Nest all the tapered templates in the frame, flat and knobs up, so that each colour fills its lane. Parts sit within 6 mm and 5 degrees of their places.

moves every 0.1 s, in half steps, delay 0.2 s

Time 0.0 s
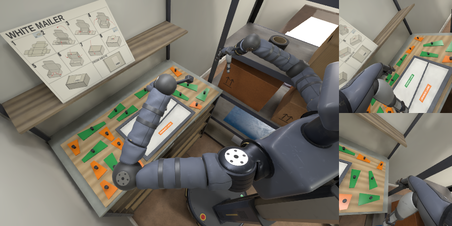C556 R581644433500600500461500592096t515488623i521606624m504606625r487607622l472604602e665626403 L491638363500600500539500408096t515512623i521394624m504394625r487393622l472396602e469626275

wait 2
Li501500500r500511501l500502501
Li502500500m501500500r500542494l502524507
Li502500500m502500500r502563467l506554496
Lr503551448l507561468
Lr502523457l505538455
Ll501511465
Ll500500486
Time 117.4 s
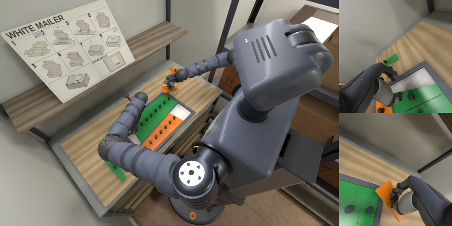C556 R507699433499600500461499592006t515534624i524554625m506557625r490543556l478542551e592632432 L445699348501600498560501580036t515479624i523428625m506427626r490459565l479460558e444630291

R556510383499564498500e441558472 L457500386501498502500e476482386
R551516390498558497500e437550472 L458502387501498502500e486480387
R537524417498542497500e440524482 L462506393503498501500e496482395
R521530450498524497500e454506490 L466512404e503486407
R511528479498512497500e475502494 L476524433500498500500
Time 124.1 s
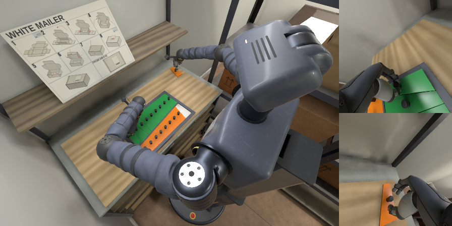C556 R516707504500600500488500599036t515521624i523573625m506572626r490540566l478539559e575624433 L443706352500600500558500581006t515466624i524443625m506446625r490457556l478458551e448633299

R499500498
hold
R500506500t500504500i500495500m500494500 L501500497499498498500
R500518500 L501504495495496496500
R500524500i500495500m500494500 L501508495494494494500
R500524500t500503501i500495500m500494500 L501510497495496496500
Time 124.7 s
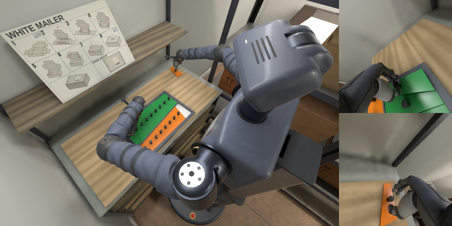C556 R515709504500600500488500599029t515524624i523569625m506568626r490540566l478539559e574625433 L443707352501600499557500582006t515466624i524443625m506446625r490457556l478458551e448633299

R500520500t500503501i500495500m500494500 L498510501496500498500t501490497m500503498
R500514500t500504500i500495500m500494500 L499510503
Rt500506500i500495500m500494500 L498508501
R500500500t500506500i500495500 L498504501m500503499
Rt500505500i500495500 L497502502
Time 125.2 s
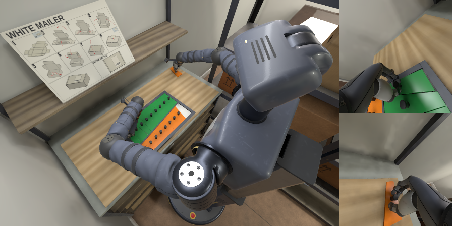C556 R515713504500600500488500599016t515529625i524562626m506559626r490540566l478539559e572628432 L443710352504600496556501583006t515466624i524443625m506446625r490457556l478458551e450635301

Rt500506500i500496500 L496500500501500502500
Rt500505498i500498499m500497498 L497502499504500502500
Rt500509497i499496498m500494497r500501498l501500498 L500504500505500504500
Rt501512496i499494498m500493497r500500497 L500506500506500506500t502489496m500504498
R500500500t501512496i499494498r500500497l501500497 L501506497506500506500t502488496
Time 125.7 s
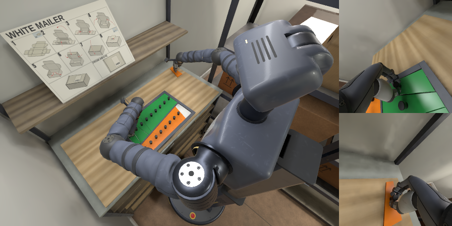C556 R515713504500600500488500599008t515534624i524558625m506556625r490540566l479539559e572629431 L443710352502600498556501583006t514466624i524443625m506446625r490457556l478458551e449635300

Rt501513496r500500497 L501504497t502489496
Rt500509497i499496498m500496498r500500497l500500498 L502502499501500502500t502488496
Rr500500497l500500498 Lt502492498i499506498m500502499
Rr500500497l500501498
Rl500501498 L500500500
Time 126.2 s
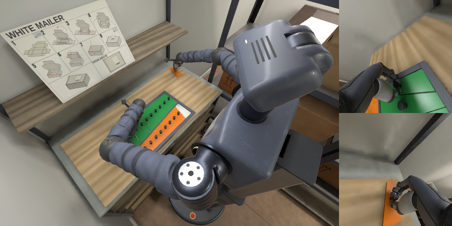C556 R515713504500600500488500599007t516534624i524558625m507556625r490540561l479539555e572629431 L443711352499600501556500583006t515466624i524443625m506446625r490457556l478458551e449636299

Rr500501497l500501498
hold
R500492500 Lt501496499i499503499m500501500
R500476500t501509497r499501499l500501498 Lt500499500i500500501m500500501
R499456498 L500498500t500501500i500498500m500498500
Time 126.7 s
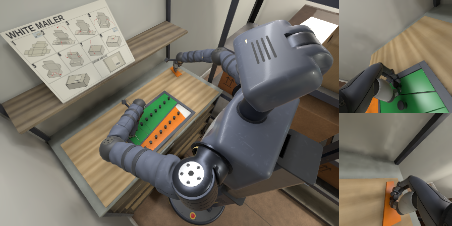C556 R515713504500600500488500599007t516534624i524558625m507556625r490541557l479541552e572628432 L443711352499600501556500583007t515467624i524443625m506446625r490457556l478458551e449636299

R501440497 Lt500503500i500497500m500497500
R502444480r500501499 L499490498t500504499i500496499m500496499
R507462454498498501500 L499478498t500508500i500491500m500488500r500501502l500501501
R510480419e557468510 L502458499t500511500i500488500m500485500r500502504l500500503
R512492388500498500500t500510497i499495498m499495498r500501500 L502440499t500508500i500490500r500501503l500501503
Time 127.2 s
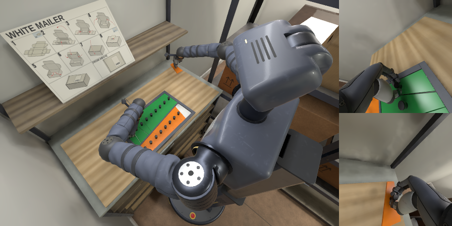C556 R516700499500600500487500599007t516534624i524558625m507555625r490542556l478542551e582620435 L443709352499600501556500583018t515472624i524438625m506440625r490458557l478458551e449635299

R514500368t500512496i499494498m499494497 L503440498500508500500t500503500r500501506l501502506
R517502360500498500500t501513496 L509460495500524500500e484472489
R515500358497496499500 L515480494500540500500r500501505l500500503e484474484
R515500358497496499500i498494498 L523494491499554498500r500500502l500500502e485480479
R517502360t500512496i498493498 L527500491497564499500r500500502e485480474
